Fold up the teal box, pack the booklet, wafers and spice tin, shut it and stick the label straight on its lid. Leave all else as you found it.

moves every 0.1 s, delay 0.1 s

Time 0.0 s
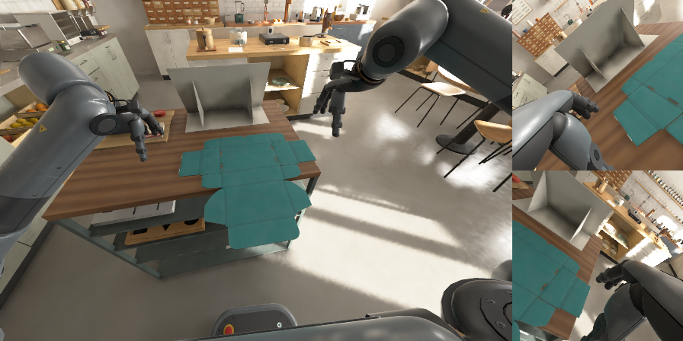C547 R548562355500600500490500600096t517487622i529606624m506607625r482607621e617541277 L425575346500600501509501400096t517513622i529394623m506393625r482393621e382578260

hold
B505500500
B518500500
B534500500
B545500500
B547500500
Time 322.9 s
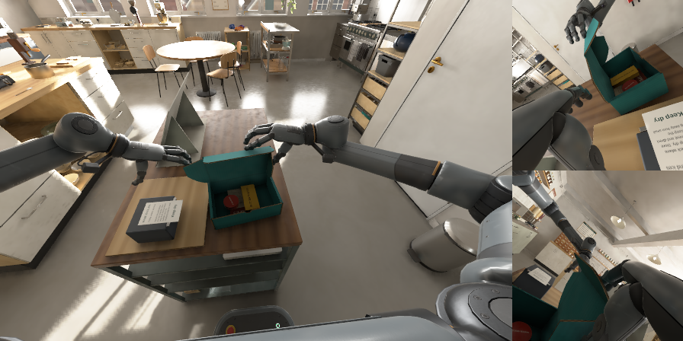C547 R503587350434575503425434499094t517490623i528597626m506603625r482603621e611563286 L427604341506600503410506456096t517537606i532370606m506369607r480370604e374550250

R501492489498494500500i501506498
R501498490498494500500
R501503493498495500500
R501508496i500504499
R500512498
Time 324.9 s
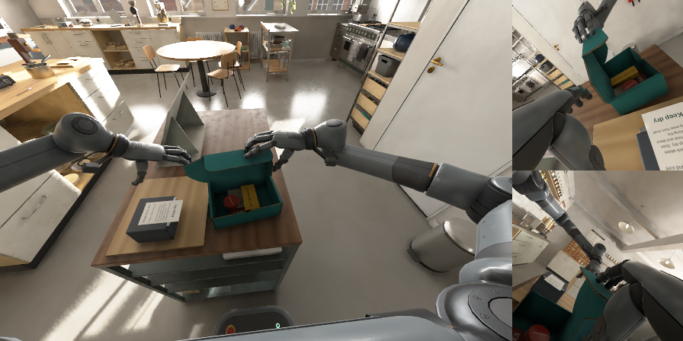C547 R504592345434575495425434494096t517491623i529603624m506605624r482603621e610565287 L427604341506600503411507455096t517537606i532370606m506369607r480370604e374549249

R499507504i500497501m500494502 L501499496501499502500
R499508504m500493502 L501499496501499502500
R499509504m500492502 L502500496500499501500
R498509503m500491502r500499500 L501500496500498501500
R498509503m500490502 L501500496501499501500
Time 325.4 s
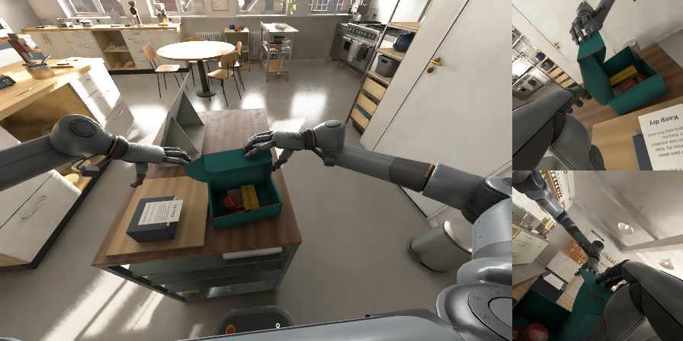C547 R504593347433574495426433493096t517491623i529602625m506608624r482605621e609567288 L428603338503600505412505453096t517537606i532370606m506369607r480370604e373547247

Ri500498500m500488502 L502500493501499501500
Ri500497500r500497500 L503501491
Ri500497500m500487502 L504502488
Ri500496501m500486502 L505503486
Ri499495502m500485503r500496501 L508503485
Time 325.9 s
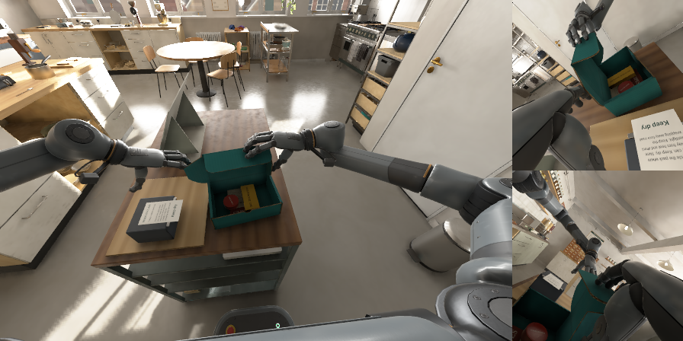C547 R504593347433574495427432493096t517490623i528599624m506608624r482605620e609567288 L429604334501600506413504452096t517537606i532370606m506369607r480370604e373543242

Ri499494502m500485503 L510503486
Ri499494501m500484502 L509503490
Ri499495501m500484502r500497501 L507502493
Ri500495501m500484502
Ri499495501m500484502r500497502 L502501500
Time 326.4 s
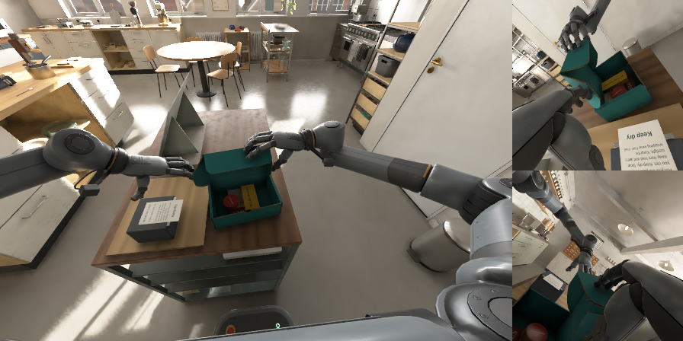C547 R504593347433574495427432492093t517490623i528594626m506606624r482604621e609567288 L434604328502600506413504452096t517537606i532371607m506369607r480370604e373541239

Ri500497501m500484502
Rt500500499i500498500m500484502
Ri500500499m500483502
Ri500501500
R500508502497501496500t500501501r500497500 L503501500500501501500
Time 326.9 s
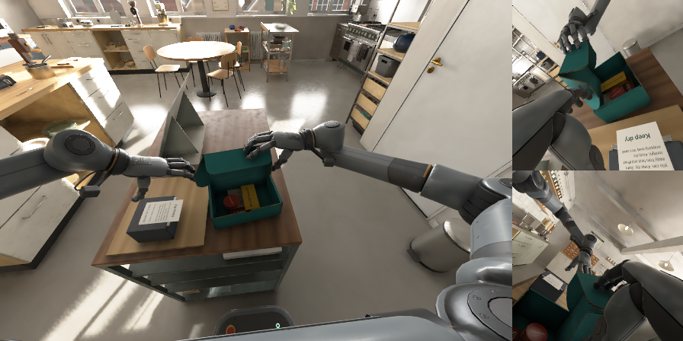C547 R504593347433574495427432493092t517490622i528593626m506605624r482603622e609567288 L434604328502600506412505452096t517537606i532371607m506369607r480370604e373541239

R500507501496501496500t500500501i500505499 L508502499
R500507501495501496500i501508498m500482501 L513503499
R500506501494501495500i501508498 L517503499499501501500
R500506502493501495500 L518502500
R500506502493501495500 L516501502
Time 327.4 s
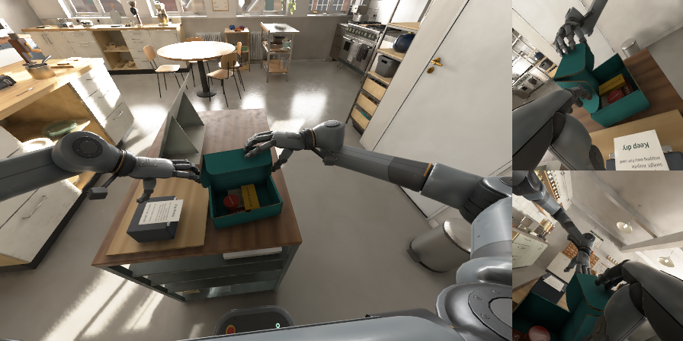C547 R504592346434575491425433496096t517490623i529602625m506604624r482603621e609566289 L440605326501600506412503453096t517537606i532371607m506369607r480370604e373543242

R500507502494501496500i500501500 L513501502i500498499
R500507502496501496500m500482501 L509501502
Rr500498500 L506501502
Li500501500m500497499
Rr500499500
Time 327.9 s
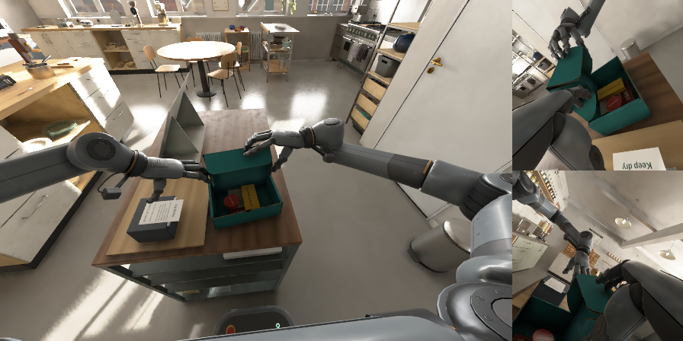C547 R504592346435575487425434500096t517490623i529603625m506604624r482603621e609565290 L444605326501600506412503453096t517537606i532369606m506371608r480370604e373544244

hold
Lm500497498
R501508502498500497500 L501500501
R501508500499500497500m500482502r500499501 L501500499499499500500m500496498
R501508498501500497500 L501501498499498500500
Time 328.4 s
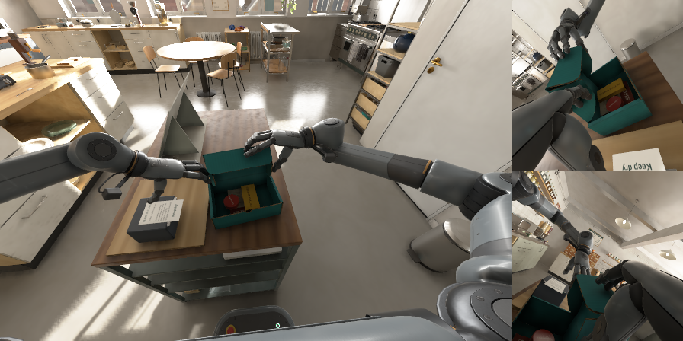C547 R504592346435575487425434499096t517490623i529603625m506604624r482603621e609565289 L445605326501600505412503452096t517537606i532370606m506370608r480370604e373544244

R502509496503499498500r500499501 L501501495498497500500
R502509494504498498500 L500502493497495500500
R502508493504498498500 L500502492497495500500
R502508493505498499500m500483501r500500499 L500502492497495500500
R502508493506497499500 L500502493498496501500
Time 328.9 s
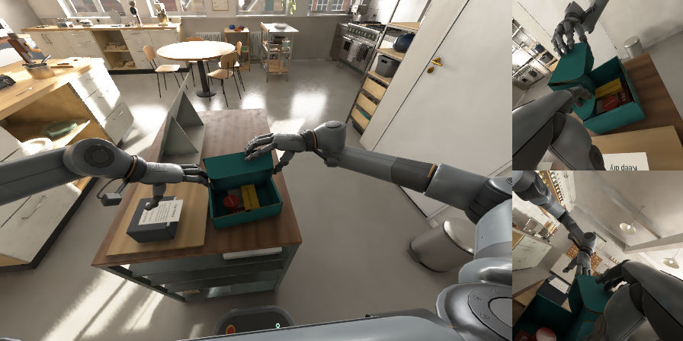C547 R505593342433574492427433490096t517490623i529603625m506602625r482602621e611566287 L445606321500600501417501445096t517537606i532371606m506368607r480370604e373541240

R502508492506497499500m500485500r500501500 L501503494499497501500m500498498
R503508491505497499500r500501500 L502504494499497501500i500499500
R503507492505498499500m500487500 L502505495
R503506494505498499500m500488500 L502504496499499501500m500501500
R502505496504499499500m500489500 L502503497499499501500m500502501
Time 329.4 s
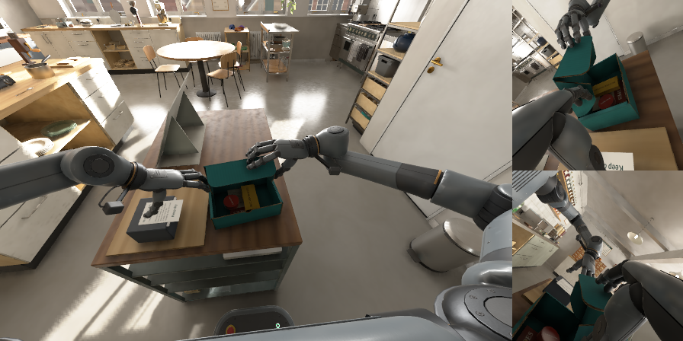C547 R506595337433574496428433480095t517490623i529603625m506599625r482603621e613567284 L445608317499600499419499442096t517537606i532371607m506367606r480370604e373539239

Rm500491501
R501503500500500499500m500492501 Li500498499m500501501
Rm500493501
Li500498498
Rm500494500
